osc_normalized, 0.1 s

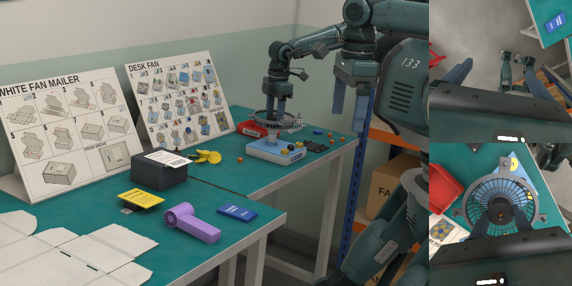R 295 -452 127, -1 0 -100, -33 95 1, 49. L 329 256 345, 0 0 -100, 0 -100 0, 110. Base. Camera 768 1394 679, -14 -93 -33, -99 13 8

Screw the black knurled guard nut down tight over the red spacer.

[0.000, 0.000, 0.000, 0.001, -0.004, -0.349, 0.29, 0.000, 0.000, 0.000, 0.000, 0.000, 0.000, -1.00, 0.000, 0.000, 0.000]
